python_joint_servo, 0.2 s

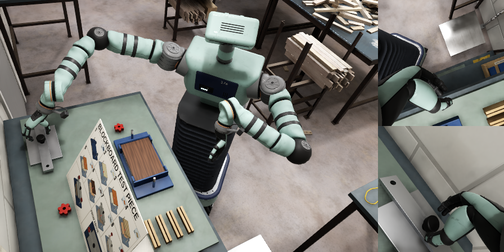R joints 100 92 -103 77 95 -53 66, 598 -566 899, 0 0 -100, 82 -57 0, 48, tips 12 9 104, 18 69 105, 4 69 105. L joints 86 50 -53 134 119 -130 -56, 453 89 948, 83 -23 -52, 47 -23 85, 13, tips 13 -26 104, 18 -52 105, 4 -52 105. Torso joints 162. Base. Camera 1129 102 1830, -66 -12 -74, -32 94 14
right.servo_j([1.743, 1.601, -1.799, 1.348, 1.651, -0.925, 1.148])
right.gripper.move(0.048)
right.move_thumb(0.012, 0.009, 0.104)
right.move_index(0.018, 0.069, 0.105)
right.move_middle(0.004, 0.069, 0.105)
left.servo_j([1.497, 0.880, -0.933, 2.336, 2.072, -2.265, -0.985])
left.gripper.move(0.013)
left.move_thumb(0.013, -0.026, 0.104)
left.move_index(0.018, -0.052, 0.105)
left.move_middle(0.004, -0.052, 0.105)
torso.move(0.162)
base.move(0.000, 0.000, 0.000)

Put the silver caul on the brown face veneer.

right.servo_j([1.704, 1.587, -1.805, 1.350, 1.612, -0.875, 1.171])
right.move_thumb(0.012, 0.010, 0.104)
right.move_index(0.018, 0.068, 0.105)
left.move_middle(0.004, -0.053, 0.105)
